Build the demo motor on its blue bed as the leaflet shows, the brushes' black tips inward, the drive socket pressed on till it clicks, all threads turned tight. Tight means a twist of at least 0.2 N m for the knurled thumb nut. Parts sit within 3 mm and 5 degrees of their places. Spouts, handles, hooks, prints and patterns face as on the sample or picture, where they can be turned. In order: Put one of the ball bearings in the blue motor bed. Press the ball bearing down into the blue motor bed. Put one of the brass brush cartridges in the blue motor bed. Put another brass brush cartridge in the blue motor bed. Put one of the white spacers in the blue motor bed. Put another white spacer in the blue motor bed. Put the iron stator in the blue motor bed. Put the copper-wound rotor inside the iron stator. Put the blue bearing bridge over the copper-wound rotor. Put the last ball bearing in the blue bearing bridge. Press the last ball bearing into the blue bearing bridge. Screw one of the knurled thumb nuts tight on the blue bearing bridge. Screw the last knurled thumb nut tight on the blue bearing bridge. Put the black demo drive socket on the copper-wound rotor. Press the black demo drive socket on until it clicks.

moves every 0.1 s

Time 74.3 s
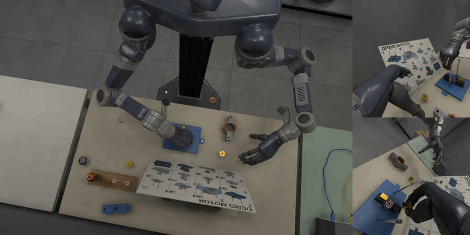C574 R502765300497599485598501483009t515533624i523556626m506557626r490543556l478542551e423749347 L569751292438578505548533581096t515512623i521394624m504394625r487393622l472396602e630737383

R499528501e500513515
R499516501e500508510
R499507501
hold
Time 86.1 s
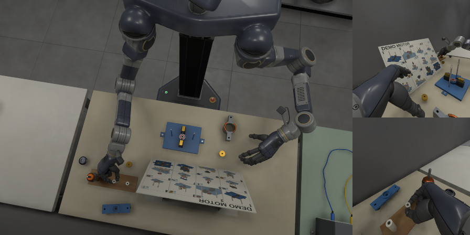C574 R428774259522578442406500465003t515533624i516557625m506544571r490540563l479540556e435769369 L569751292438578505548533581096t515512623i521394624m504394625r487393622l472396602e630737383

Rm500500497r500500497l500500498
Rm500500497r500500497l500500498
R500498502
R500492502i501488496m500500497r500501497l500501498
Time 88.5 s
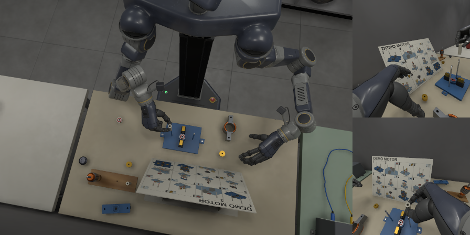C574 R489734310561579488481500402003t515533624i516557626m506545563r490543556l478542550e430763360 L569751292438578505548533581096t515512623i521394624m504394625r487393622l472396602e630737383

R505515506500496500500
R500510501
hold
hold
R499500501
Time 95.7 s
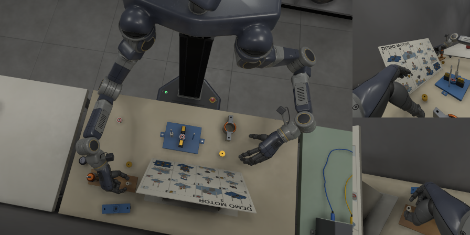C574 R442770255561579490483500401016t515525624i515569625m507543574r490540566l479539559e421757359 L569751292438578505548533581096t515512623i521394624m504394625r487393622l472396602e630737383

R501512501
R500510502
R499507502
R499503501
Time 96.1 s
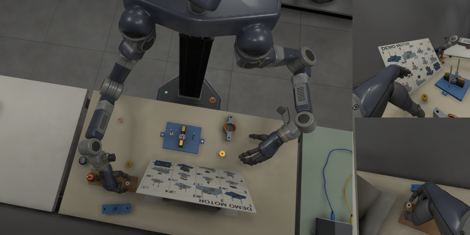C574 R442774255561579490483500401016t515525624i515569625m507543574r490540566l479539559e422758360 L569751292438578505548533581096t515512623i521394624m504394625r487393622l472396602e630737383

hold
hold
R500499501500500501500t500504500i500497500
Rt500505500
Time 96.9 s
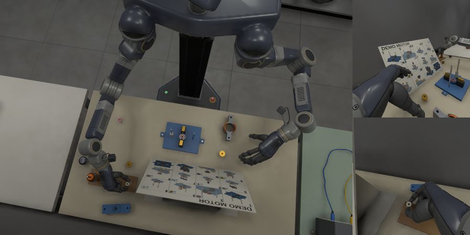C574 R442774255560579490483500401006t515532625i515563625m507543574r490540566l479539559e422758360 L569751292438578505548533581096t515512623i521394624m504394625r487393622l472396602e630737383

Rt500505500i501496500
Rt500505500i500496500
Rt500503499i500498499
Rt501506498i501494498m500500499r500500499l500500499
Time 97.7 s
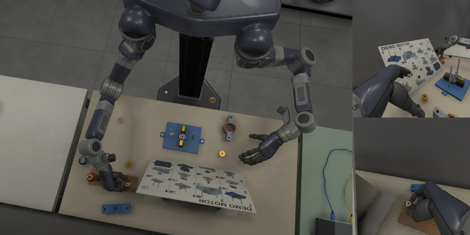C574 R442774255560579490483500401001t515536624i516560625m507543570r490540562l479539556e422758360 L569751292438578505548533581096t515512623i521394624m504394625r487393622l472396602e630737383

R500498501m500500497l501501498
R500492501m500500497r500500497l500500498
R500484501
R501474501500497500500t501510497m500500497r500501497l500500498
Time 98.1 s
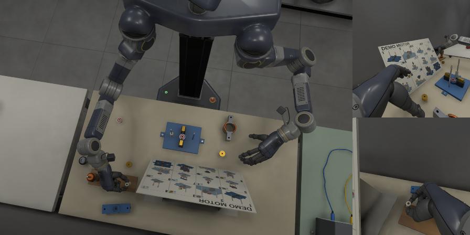C574 R442770255560579490484500401001t515536624i516561625m507543567r490540559l479540554e422757360 L569751292438578505548533581096t515512623i521394624m504394625r487393622l472396602e630737383

R503467503500493500500
R509462510500487500500i501489496m500500497l500501498e487482488
R516461518500483500500e488482489
R523465526500482500500m500501498r499501499l500501499e492488493
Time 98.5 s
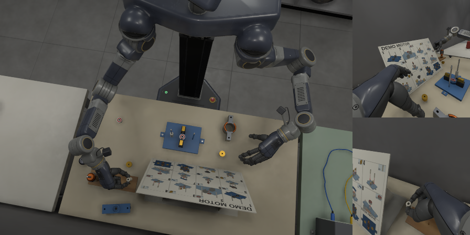C574 R446756259561579500501500400001t515536624i516560625m507544564r490541557l479541552e417751355 L569751292438578505548533581096t515512623i521394624m504394625r487393622l472396602e630737383

R529472531500482499500e497494496
R532479534500482499500e500498499
R534483536500483500500m500501500r500501499l500501499e502501500
R536487537500483500500e503503500
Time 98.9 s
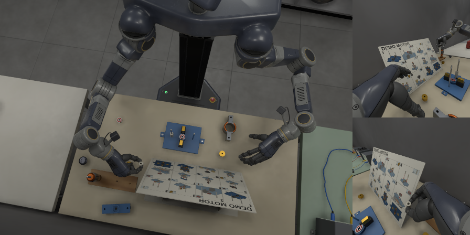C574 R462745276558579518530500404002t515536624i516560625m507545563r490542556l478542551e416750354 L569751292438578505548533581096t515512623i521394624m504394625r487393622l472396602e630737384

R537489537501484499500
R538488535501484499500
R539488533500484499500
R541487531500483500500
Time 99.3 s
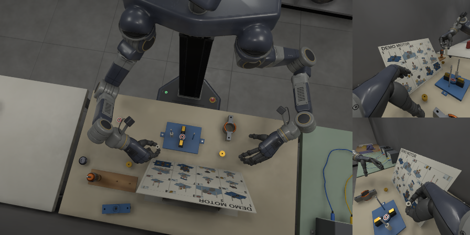C574 R479740291553579531552500414002t515536624i516560625m507545563r490542556l478542551e419751353 L569751292438578505548533581096t515512623i521394624m504394625r487393622l472396602e630737383

R543486528501483500500
R546485523501484500500
R547484519500484499500e513487476
R548485516500484499500e516484473
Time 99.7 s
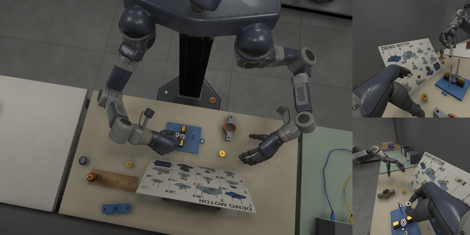C574 R499733301543579544572500430002t515536624i516560625m507545563r490542556l478542551e424747344 L569751292438578505548533581096t515512623i521394624m504394625r487393622l472396602e630737383

R548488513500484499500
R542499510500483500500
R532509508500484500500
R516515505500490499500
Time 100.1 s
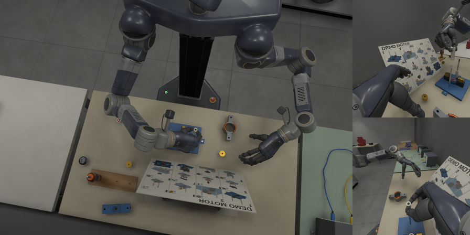C574 R515734305531579553586501449002t515536624i516560625m507545563r490542556l478542551e434742334 L570751292438578505548533581096t515512623i521394624m504394625r487393622l472396602e630737383

R504516502
R498510501
R498503501
hold
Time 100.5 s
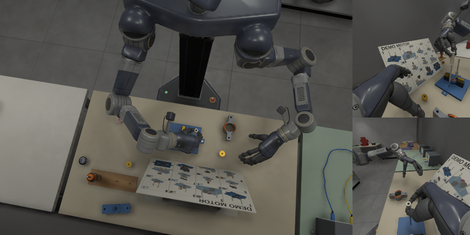C574 R515738305531579554587500450002t515536624i516560625m507545563r490542556l478542551e435745335 L569751292438578505548533581096t515512623i521394624m504394625r487393622l472396602e630737383

hold
R497502502498500498500
R495505503497500495500
R496506503
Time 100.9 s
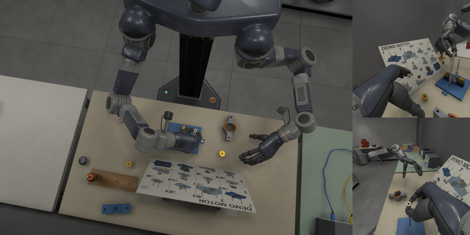C574 R515739305533579552587496450002t515536624i516560625m507545563r490542556l478542551e434747338 L570751292438578505548533581096t515512623i521394624m504394625r487393622l472396602e630737383

R498506502
R499507501
R500508501
R500508501
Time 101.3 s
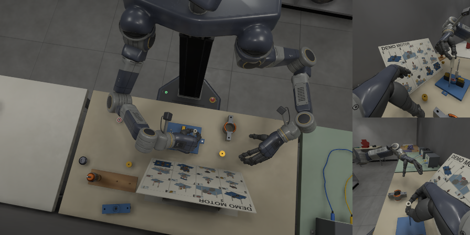C574 R515743305534579552587495450002t515536624i516560625m507545563r490542556l478542551e434749340 L569751292438578505548533581096t515512623i521394624m504394625r487393622l472396602e630737383

R499507501
R498506501
R499505501
hold
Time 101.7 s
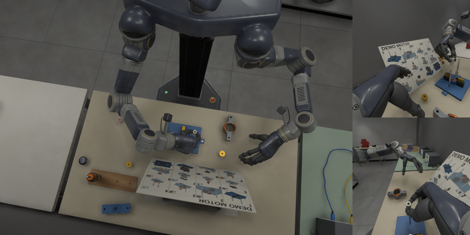C574 R515745305534579551587495450002t515536624i516560625m507545563r490542556l478542551e434751341 L569751292438578505548533581096t515512623i521394624m504394625r487393622l472396602e630737383

hold
R499500502
hold
R499501501
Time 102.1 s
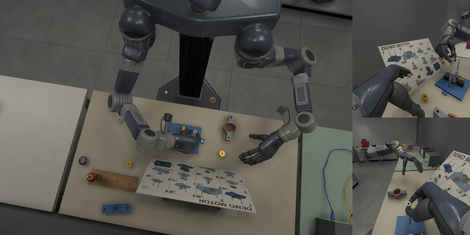C574 R515746305534579552587495450002t515536624i516560625m507545563r490542556l478542551e434751341 L569751292438578505548533581096t515512623i521394624m504394625r487393622l472396602e630737383

R499507501
R499516502500500499500
R499528502e499512514
R499538502e500514517
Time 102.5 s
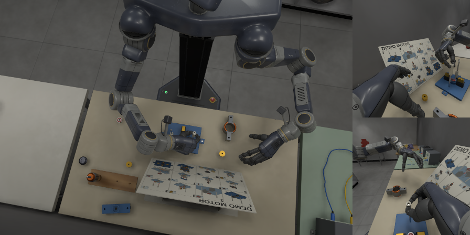C574 R515755305535578552586494450002t515536624i516560625m507545563r490542556l478542551e434754345 L569751292438578505548533581096t515512623i521394624m504394625r487393622l472396602e630737383

R499541501499500500500e502516517
R499540501e504515516
R499531501
R499521501
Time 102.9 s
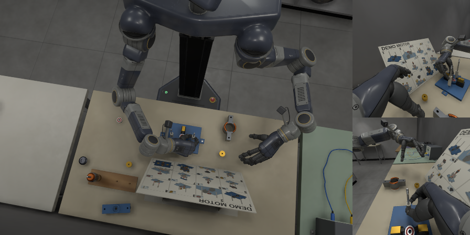C574 R515770305535578551587494450002t515536624i516560625m507545563r490542556l478542551e436761352 L569751292438578505548533581096t515512623i521394624m504394625r487393622l472396602e630737383

R499513501
R499508501
R499504501
hold
hold
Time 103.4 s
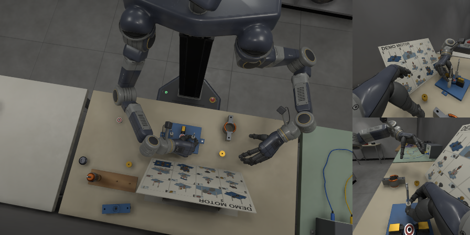C574 R514774305535579551586494450002t516536624i516560625m507545563r490542556l478542551e436762353 L569751292438578505548533581096t515512623i521394624m504394625r487393622l472396602e630737383

Rt500505499i501495499
Rt499500500i500500501
Rt500499500i500501500
Rt500497500i500502500
Rt500496500i500503499
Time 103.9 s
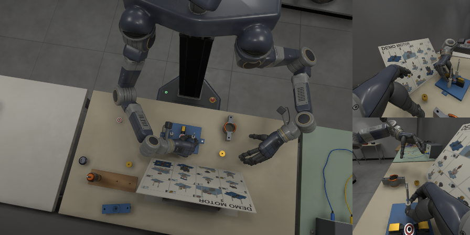C574 R514774305535579551587494450005t516534624i516562625m507545563r490542556l478542551e436762353 L569751292438578505548533581096t515512623i521394624m504394625r487393622l472396602e630737383

Rt500492500i500507500m500500502r500499502l500499501
Ri500505500m500498506r500498506l501497503
Rm499499506r500500505l500499504
Rm499500506r500499503l500499503
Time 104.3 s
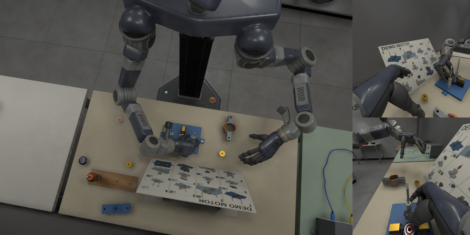C574 R514774305535579551587494450015t515526624i516568625m506544569r490541561l478540554e436762353 L569751292438578505548533581096t515512623i521394624m504394625r487393622l472396602e630737383

Ri499500500m500500502r500500502l501499506
Ri499500500m500500502r500500502
R499498501m500500502r500500502
Rr500500502
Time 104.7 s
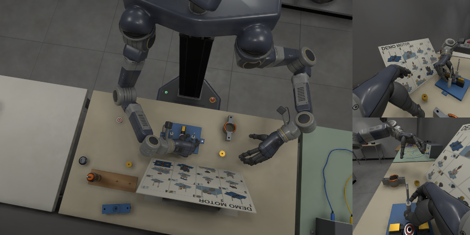C574 R514774305535579551587494450015t515526624i515568625m506544571r490541563l479539559e436762353 L569751292438578505548533581096t515512623i521394624m504394625r487393622l472396602e630737383

Rm500500502r500500502
Rm500500502r500500502
Rm500500502
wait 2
Li501500500r500508501l500502501
Li502500500m501500500r500538496l502520507
Li502500500m502500500r502563471l505551498
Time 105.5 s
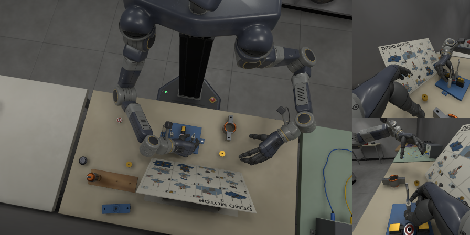C574 R514774305535579551587494450015t515526624i515568625m506544574r490540566l479539559e436762353 L569751292438578505548533581096t515512623i522395624m504394625r487408623l472402605e630737383

Lr502552450l507561471
Lr502525452l505540452
Lr501504474l502513463
Ll500499486
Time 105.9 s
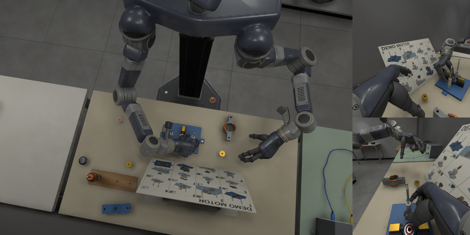C574 R514774305535579551587494450015t515526624i515568625m506544574r490540566l479539559e436762353 L569751292438578505548533581096t515512623i523394624m506394625r490460571l479462569e630737383

Ll501500498
R499495501 L499500502500502499500t500492501i500511501m500508500r500500499l500500497
R499487501 L498500504499504498500t500488501i500515501m500512500
R500474501 L496500507499508497500t500488501i501513500m500512500r500500499
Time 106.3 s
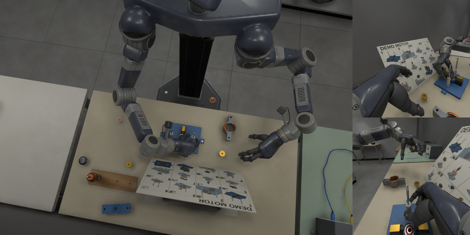C574 R514771305535579551587494450015t515526624i515568625m506544574r490540566l479539559e436761352 L569751293439579507551533580087t515505624i523405626m506401625r490460567l478461561e631737383

R500461501 L495502510499513495500t500495500i501504500m500505500
R499451502e494482480 L494503511498516494500t500495500i500502500m500505500
R498447502500501499500e493479479 L493503512497517493500t500494500i500503500m500502500
R491452503499506498500e490485489 L493503513497518493500t501481500i499510500m500509499r500499498l501499498
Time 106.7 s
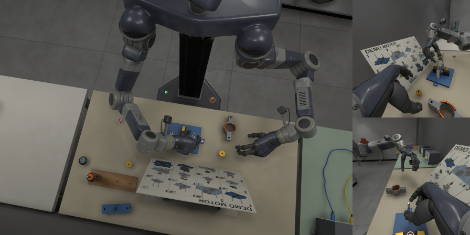C574 R514755305535579551586494450015t515526624i515568625m506544574r490540566l479539559e434754344 L568753297447583516567530568074t515498624i524410625m506408625r490460566l478461560e632734377

R479463505497512497500 L493503513497518493500t500495500i500502500m500503500r500500499l501500499
R465476507496517497500 L492503513496518493500t500504500i500497500m501500500r500500501
R453488508496518497500 L492503514496518494500r500500501l500500501e503492484
R448498509496517497500 L492503514495518494500m500499500e503491485
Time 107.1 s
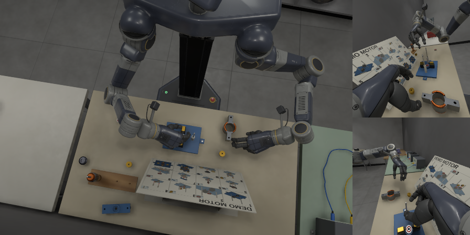C574 R501740307549580536572487432015t515526624i515568625m506544574r490540566l479539559e427757353 L565755303463590524587525542067t515494625i524412625m507411625r490460566l479461559e634731370

R447504509496515497500 L493504513495517494500e502492485
R447508509495514498500 L494505513495517494500
R446509508495514499500 L494505513495518494500
R447510508496514499500 L494505513494518495500
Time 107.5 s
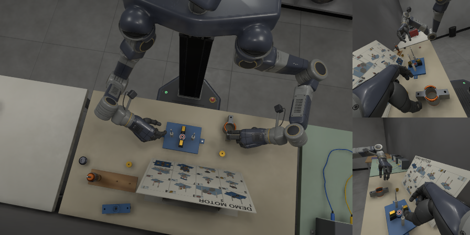C574 R478743310558579518554479418015t515526624i515568625m506544574r490540566l479539559e427766372 L563757308478594525597519515069t515495625i524411625m506411625r490460566l479461560e634728364

R447511508496514499500 L494505513494517496500
R447511509496514499500 L494505513493517496500e500495489
R447510509495514499500 L494506513493517496500e500494489
R448510508495513500500 L494506513493517496500
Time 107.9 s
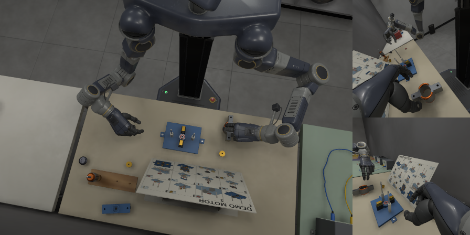C574 R455747313562579499534472410015t515526624i515568625m506544574r490540566l479539559e432771384 L561760314490598519598513488069t515495625i524411625m506411625r490460566l479461560e634727359

R450510508496513500500 L495506512492518496500
R458508507497511500500 L496507511492518497500
R471505506497508500500 L496509511492517498500
R484503504498504500500 L496510510492517499500e498500493
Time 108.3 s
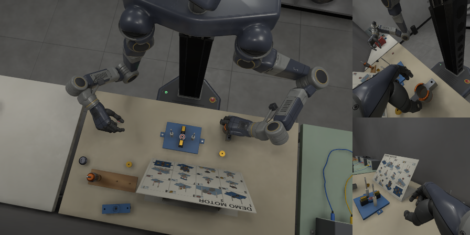C574 R437751315561578484518467407015t515526624i515568625m506544574r490540566l479539559e436773389 L559764318498600509592505461069t515495625i524411625m506411625r490460566l479461560e633727355

R494501502 L498510507493516499500
L499511504494512499500
L499514503497507500500
L500511502
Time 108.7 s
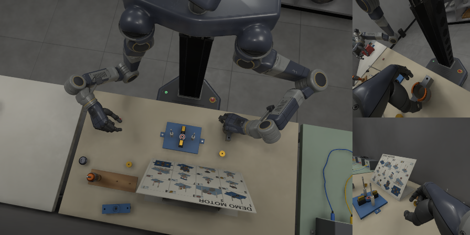C574 R435751315561578483517467407015t515526624i515568625m506544574r490540566l479539559e435773389 L559769319500600500583500444069t515495625i524411625m506411625r490460566l479461560e632729354

L500505501
hold
L500499501499500500500
hold
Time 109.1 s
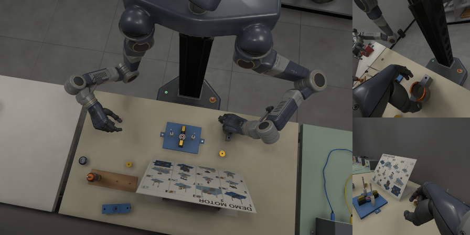C574 R436751315561578484518467407015t515526624i515568625m506544574r490540566l479539559e435773389 L559770319500600500583500444069t515495625i524411625m506411625r490460566l479461560e632729354

hold
L501506500
L501513500
L501518501
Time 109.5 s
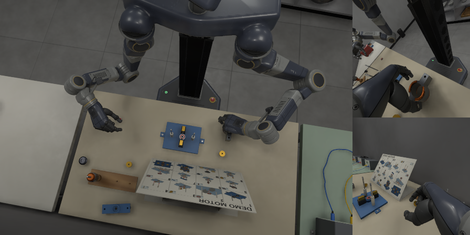C574 R436751315561578484518467407015t515526624i515568625m506544574r490540566l479539559e435773389 L559773319500600500583500444069t515495625i524411625m506411625r490460566l479461560e632731355

L501519501500500499500e498505502
L500515501e499503501
L499509501e499502500
L500504501
